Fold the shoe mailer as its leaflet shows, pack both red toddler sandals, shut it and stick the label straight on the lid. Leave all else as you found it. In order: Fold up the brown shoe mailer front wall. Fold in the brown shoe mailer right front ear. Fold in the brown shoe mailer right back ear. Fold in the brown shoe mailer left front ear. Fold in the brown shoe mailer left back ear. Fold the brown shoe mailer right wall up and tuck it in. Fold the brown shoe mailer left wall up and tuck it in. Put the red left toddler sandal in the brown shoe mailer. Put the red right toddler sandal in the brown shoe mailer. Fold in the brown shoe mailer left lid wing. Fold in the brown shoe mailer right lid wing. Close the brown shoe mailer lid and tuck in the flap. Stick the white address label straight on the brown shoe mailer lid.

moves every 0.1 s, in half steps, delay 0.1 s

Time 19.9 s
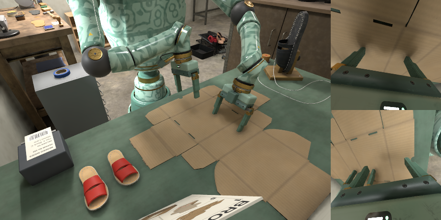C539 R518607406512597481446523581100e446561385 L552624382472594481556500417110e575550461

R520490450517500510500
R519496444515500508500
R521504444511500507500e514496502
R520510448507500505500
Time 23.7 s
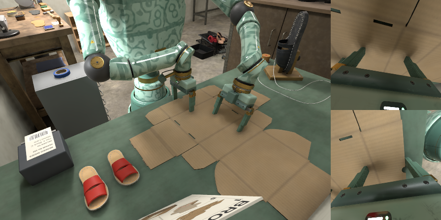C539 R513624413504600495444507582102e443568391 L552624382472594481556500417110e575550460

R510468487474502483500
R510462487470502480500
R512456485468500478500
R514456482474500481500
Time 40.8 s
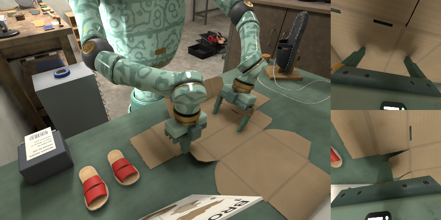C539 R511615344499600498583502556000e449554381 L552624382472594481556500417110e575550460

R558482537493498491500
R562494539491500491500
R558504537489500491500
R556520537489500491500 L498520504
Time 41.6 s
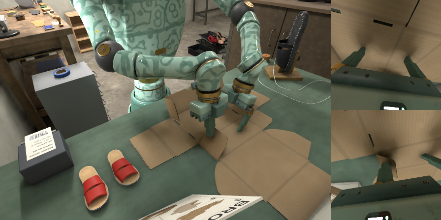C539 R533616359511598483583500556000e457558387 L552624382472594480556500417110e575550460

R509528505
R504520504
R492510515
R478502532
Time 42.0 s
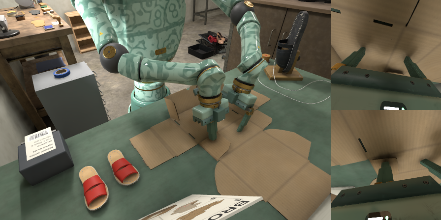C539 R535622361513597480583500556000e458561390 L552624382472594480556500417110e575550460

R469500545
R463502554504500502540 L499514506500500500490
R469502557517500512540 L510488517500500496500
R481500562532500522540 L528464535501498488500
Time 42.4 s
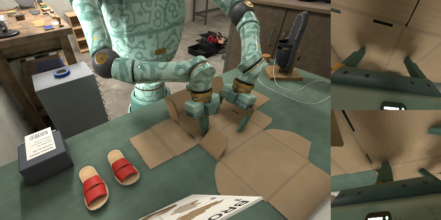C539 R529622370513597481583500556003e450565390 L552624382471594480556500417101e576550461

R493500578530500520540 L547460560500496482500
R496504584519500512540 L559480583501498476500
R497514556507500505538 L562494590499498474500
R498522520 L562496590499498472500e552472569
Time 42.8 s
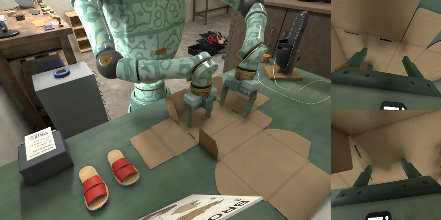C539 R526623386501600499583500556083e453567393 L562618394485597480557492418100e588544472

R500522502 L562496590501498472500
R498522500 L560496592501496474500
R498522500 L541500593503496478500
L513502592502498484500
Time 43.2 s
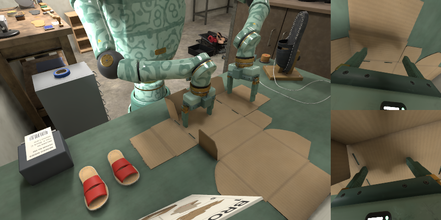C539 R526625389501600500583499556109e453568394 L575616414506598479556480420100e599539487

L480504588501500490500
L451508579
L432510532
L430510482
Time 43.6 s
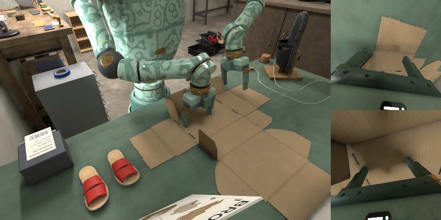C539 R526625389501600500583499556109e453568394 L571617433514597479555475420100e602539500

L476504443
L526498429
L540490434
L529484443
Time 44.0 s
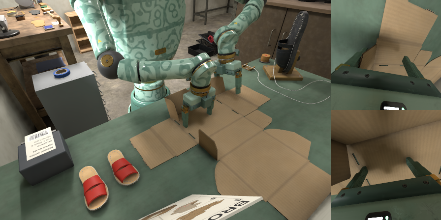C539 R526625389501600500583499556109e453568394 L565618424514597480555476420100e598542490

L512484445
L501484442
L485488438
L471494438e471496440
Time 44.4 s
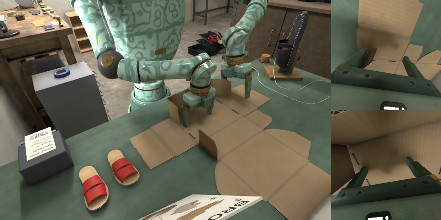C539 R526625389501600500583499556109e453568394 L568615412513597480555476420100e596540482

L456500449
L446506461
L440510479
L436514495
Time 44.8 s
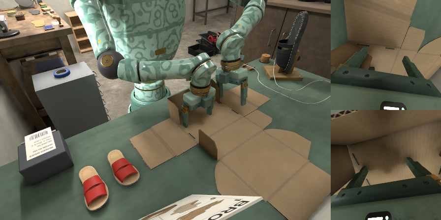C539 R526625389501600500583499556109e453568394 L559614401513597480555476420100e589541470

L443516507
L454516515
L474512513
L493504505
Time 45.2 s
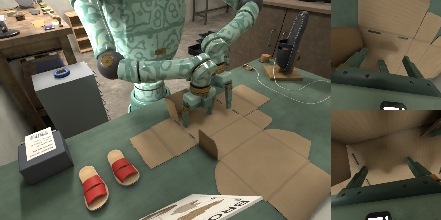C539 R526625389501600500583499556109e453568394 L547617402514597480555476420100e584544465

L521494490
L551486478
L572484486
L576486507
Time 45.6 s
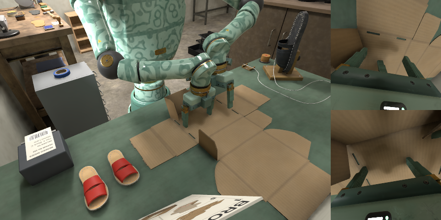C539 R526625389501600500583499556109e453568394 L551616400513597480555476420100e585543466

L569490526
L560498535500494500460
L556504519501464506460
L555510496505432511460
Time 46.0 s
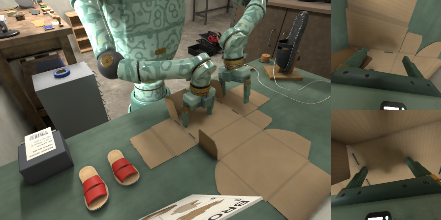C539 R526625389501600500583499556109e453568394 L566614405514597480556476421092e593540476

L552512484505416513460
L550510484502414514460
L552510486502416514477
L552510484502416514500e488496479
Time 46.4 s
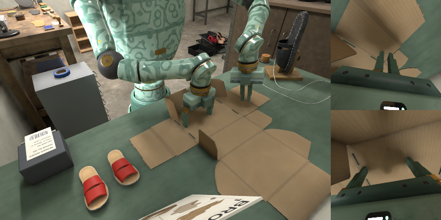C539 R526625389501600500583499556109e453568394 L577616404512599490593485465012e592540474

L552510482503416512500
L550512482503416512500
L544526483503424512500
L536538484503436510500
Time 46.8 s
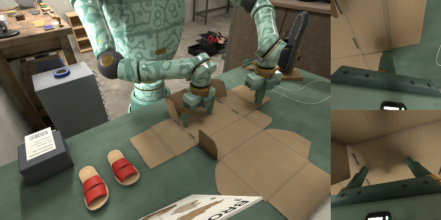C539 R526625389501600500583499556109e453568394 L588618400505600498596496529000e589540469

L521532490501462506500
L507522495
L500516498
L500510498
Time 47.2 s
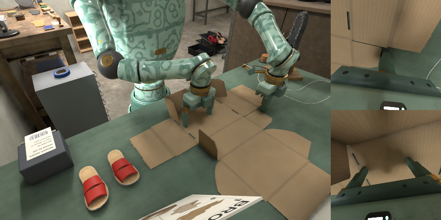C539 R526625389501600500583499556109e453568394 L593624398499600500582500557000e583544465

L497506494
L491504491
L489504491500500500500
L491504491
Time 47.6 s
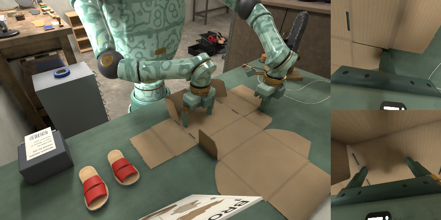C539 R526625389501600500583499556109e453568394 L592625398500600500582500557000e582545464

hold
hold
L493500493
L493494493
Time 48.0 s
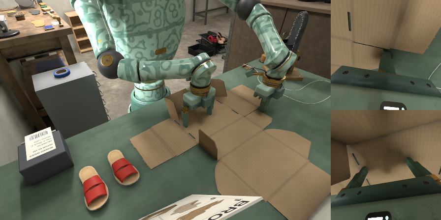C539 R526625389501600500583499556109e453568394 L592625398501600501582499557000e582545463

L491486493
L491480493
L487474490
L483470488
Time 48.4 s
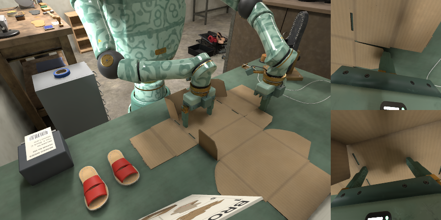C539 R526625389501600500583499556109e453568394 L592623397501600501582499557000e583543464

L478462483496500502500
L470458478494500501500
L461462473492502499500
L453468468490502497500e501478490
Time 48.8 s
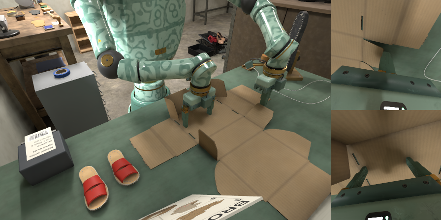C539 R526625389501600500583499556109e453568394 L589614395502600499582499557000e586539465

L444480461490502497500
L440494459488500497500
L444504459489500495500
L446518461489500493500
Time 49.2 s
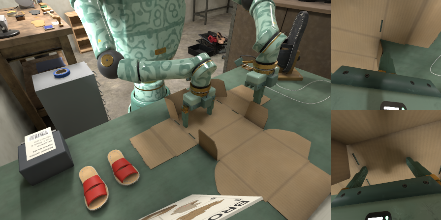C539 R526625389501600500583499556109e453568394 L578609388506600492582500557000e584536461

L454534466489500493500
L463544474489500495500
L474542481489502495500
L483538488493502495500
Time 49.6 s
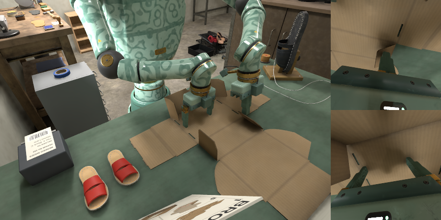C539 R526625389501600500583499556109e454568394 L567615381511598484582500557000e577540457

L493530493496500498500
hold
L510486503502500502500
L521460510505500505500
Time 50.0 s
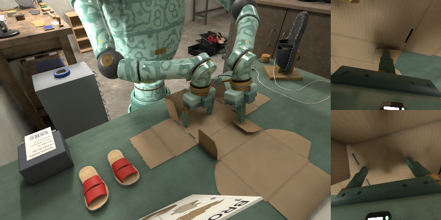C539 R526625389501600500583499556109e453568394 L565621379514597480583500557000e574544456

L534454520511500507500
L543460527513500508500
L551472532513500508500
L553484532513506508540
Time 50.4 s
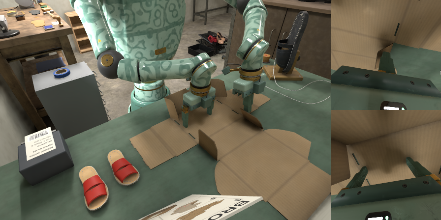C539 R526625389501600500583499556109e453568394 L571612384509599486583500556000e580539459

L540498517511542505540e513494510
L522510503510582501540e496504498
L513516495508600499540e487512492
L513516495506604499540e485514490
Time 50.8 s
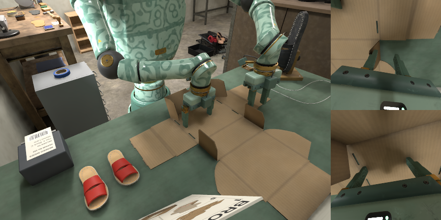C539 R526625389501600500583499556109e453568394 L579610388503600493596499528046e583538461

L515516496506602499535e483512488
L515516496508604499500
L515516496508604499500
L513514495506596499500
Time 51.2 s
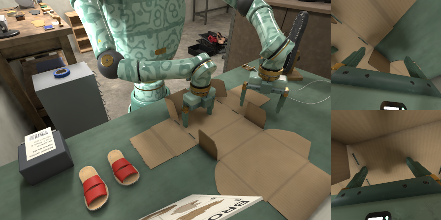C539 R526625389501600500583499556109e453568394 L582614388500600497587499451110e579540458

L493510489502560498500
L474504481
L468502482
L475502491
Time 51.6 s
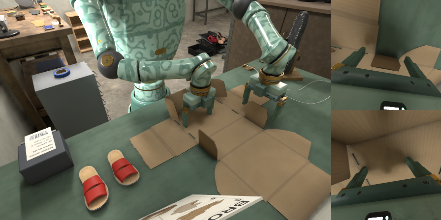C539 R526625389501600500583499556109e453568394 L580616385500600500556500417110e574542455

L486502500
L493500507
L495494507502500502500
L495486507506500503500
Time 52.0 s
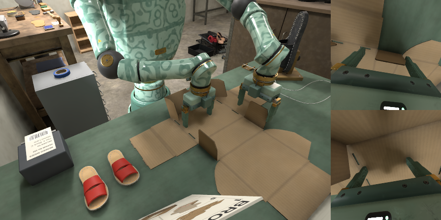C539 R526625389501600500583499556109e453568394 L576615385500600500557500418110e574542455

L493476511507500505500
L488470517507500505500
L483466526509500507500
L478464532513500510500e523478511
